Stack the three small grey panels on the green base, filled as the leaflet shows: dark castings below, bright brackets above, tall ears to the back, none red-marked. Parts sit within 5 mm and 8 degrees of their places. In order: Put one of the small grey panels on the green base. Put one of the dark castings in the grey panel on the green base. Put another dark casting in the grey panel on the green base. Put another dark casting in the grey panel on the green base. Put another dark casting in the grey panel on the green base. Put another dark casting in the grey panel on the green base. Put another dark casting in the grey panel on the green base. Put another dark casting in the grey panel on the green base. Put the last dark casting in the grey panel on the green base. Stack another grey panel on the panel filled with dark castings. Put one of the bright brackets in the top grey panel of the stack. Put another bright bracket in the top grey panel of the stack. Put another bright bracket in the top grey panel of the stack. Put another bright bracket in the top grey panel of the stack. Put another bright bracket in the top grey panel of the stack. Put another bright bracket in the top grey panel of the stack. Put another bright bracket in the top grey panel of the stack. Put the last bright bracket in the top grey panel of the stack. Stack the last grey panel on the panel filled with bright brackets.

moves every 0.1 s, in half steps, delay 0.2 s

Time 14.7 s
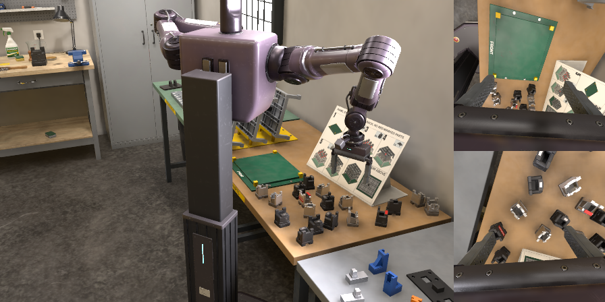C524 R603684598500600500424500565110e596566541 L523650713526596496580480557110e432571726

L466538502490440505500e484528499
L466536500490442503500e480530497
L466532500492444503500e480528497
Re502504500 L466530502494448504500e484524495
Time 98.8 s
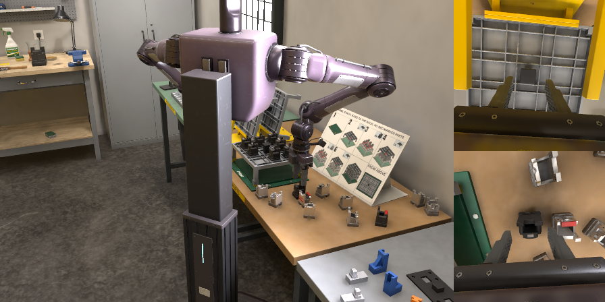C524 R567711643500600500534500406057e624602612 L508683787582549530466500594050e417597719

R500536496500502500500
R500544496500504500500
R500542498500506500500
R498540498
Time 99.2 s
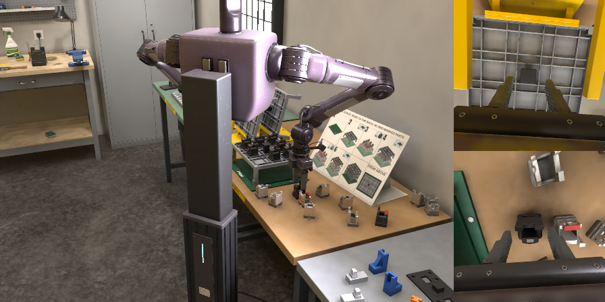C524 R567717643500600500533500405057e623604613 L508683787582549530466500594050e417597719

R500536496502502500500
R500520496502502500500
hold
hold
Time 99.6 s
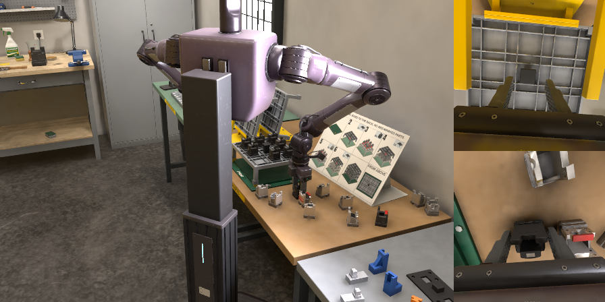C524 R568725643500600500530500405057e621609614 L508683787582549530466500594050e417597719

R500500498500500500475
R500500498
hold
hold
hold
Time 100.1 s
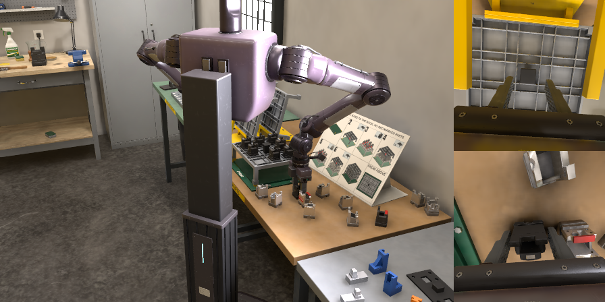C524 R567725643500600500530500404057e621609614 L508683787582549530466500594050e417597719

hold
R500496498
R500480498
R500458498
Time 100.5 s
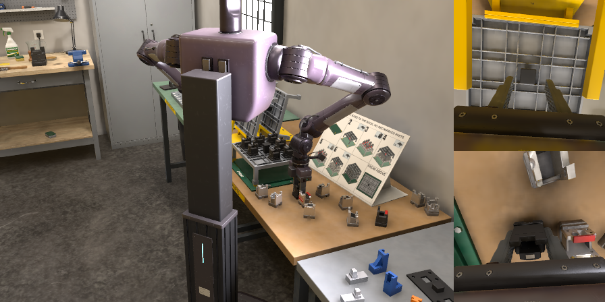C524 R567725643500600500530500404045e621609614 L508683787582549530466500594050e417597719

R498432500
R494414504500498500500e512460497
R481408517e504462524
R466412528e495472550
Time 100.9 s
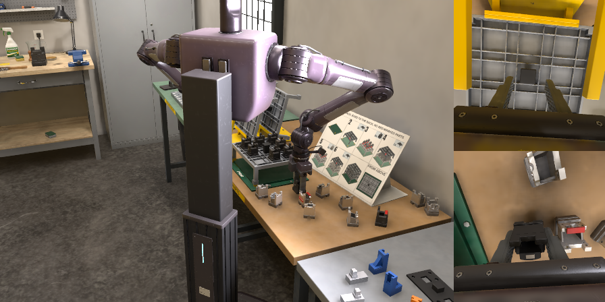C524 R567715643500600500530500405045e623603612 L508683787582549530466500594050e417597719

R455418541e485476573
R447424548500498500500
R440432552e463470600
R438438552500498500500e452444609
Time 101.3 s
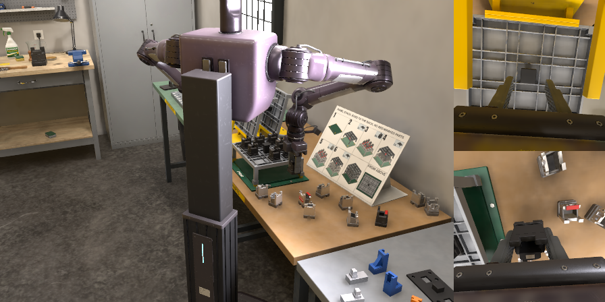C524 R561698649500600500530500405045e622599621 L508683787582549530466500594050e417597719

R436450556e443442604
R432466560500498500500e431450596
R430496559e426474585
R434524558502498500500e429504569
